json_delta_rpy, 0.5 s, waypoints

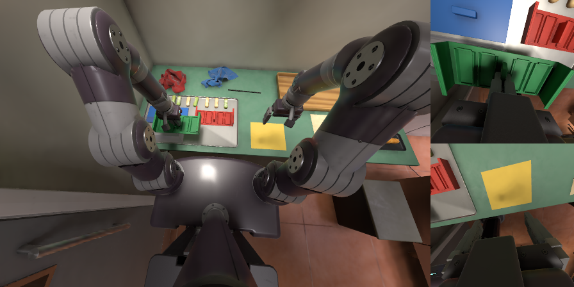R 338 -239 218, 0 0 -100, 0 -100 0, 94. L 334 224 148, 6 -7 -100, 0 -100 7, 10. Base. Camera -2 5 774, 36 3 -93, 8 -100 0

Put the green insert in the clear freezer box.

{"right": {"position": {"x": -0.2, "y": 0.4, "z": 0.2}, "rotation": {"roll": -0.1, "pitch": -0.1, "yaw": 0.0}}, "left": {"position": {"x": -6.9, "y": 88.6, "z": -2.9}, "rotation": {"roll": -0.4, "pitch": -1.5, "yaw": 1.2}, "grip": 0.07}}
